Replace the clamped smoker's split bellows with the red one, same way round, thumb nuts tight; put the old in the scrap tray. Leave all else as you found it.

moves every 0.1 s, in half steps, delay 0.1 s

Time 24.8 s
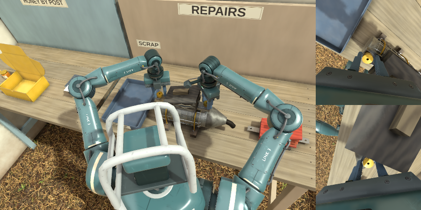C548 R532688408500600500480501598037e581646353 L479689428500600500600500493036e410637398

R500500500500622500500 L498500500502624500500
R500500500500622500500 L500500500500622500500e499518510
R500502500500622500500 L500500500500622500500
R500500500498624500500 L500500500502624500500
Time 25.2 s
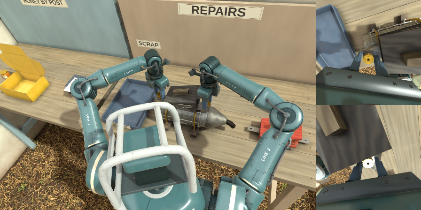C548 R532688408500600500572500569037e579641350 L478689428500600500547500412036e409643402

R498500498498624500500e487470487 L500500500502624498500
R498500500498622500500 L500500500500622498500
R500500500498622500500 L500500500500622500500e503514508
R500500500500624500500 L500502500502624500500
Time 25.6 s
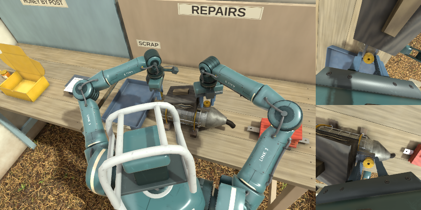C548 R532688408499600499599500487037e577635347 L478689428500600500461500408036e409648404

R500500500500624498500 L500500500502624500500
R500500500498622498500e477470486 L498500500502622500500
R500500500498622500500 L500500500500622500500e502512506
R500498500498622500500 L500500500500622500500
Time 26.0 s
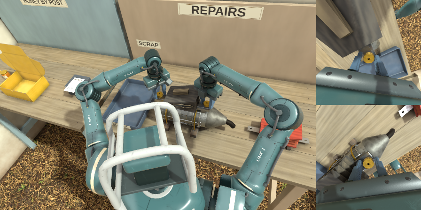C548 R532688408500600500560500420037e573630345 L478689428500600500407500463036e409651406

R498500500498622500500 L500500500502622500500
R500500500498622500500 L500500500502622498500
R500500500498612500485 L500500500500612500485e502512504
R500500500500572500500 L500500500500572500500
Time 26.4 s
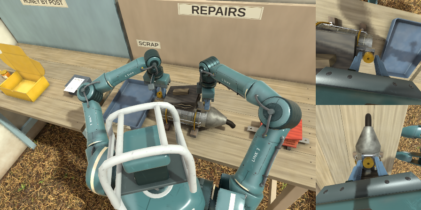C548 R532688408499600500467499406036e567623342 L478689428500600500418500557031e409655407

R500500500500520498500 L500500500500520500500
R500500500500454500500e508506503 L500500500500454500500
R500500500500404500500 L500500500500404500500
R500500500502380500492 L500500500498382500492
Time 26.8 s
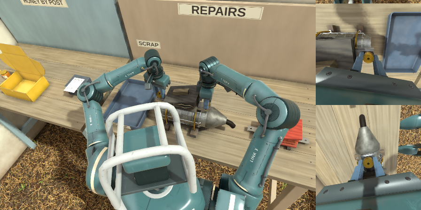C548 R531688408500600500489499401028e568624342 L478689428500600500407500537028e409654407

R500500500502376500500 L500500500498378500500e497482492
R500500500502376502500 L500500500498376500500
R500500500502378502500 L502500500498378500500
R500498500502378502500e521526510 L502500500498376500500
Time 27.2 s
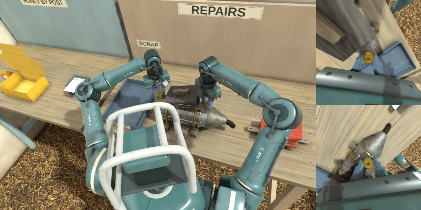C548 R532688408501600499571499429028e574631346 L478689428500600500413500451028e408651405

R500498502502378502500 L502500500498376500500
R500498502502378502500 L502500500498378500500e501476490
R500498502502378504500 L504500502498378500500
R500498502502376504500 L504500502498376500500
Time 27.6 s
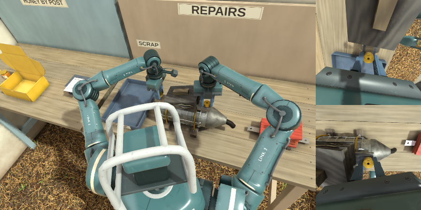C548 R532688407501600499600499499028e576635348 L478689428500600500473501404028e408648404

R500498502502376504500e513522507 L504500502498376500500
R500498502502376502500 L504500502498376500500
R500498502502378502500 L504500502498378500500e505476488
R500498500500376502500 L504500504498376500500
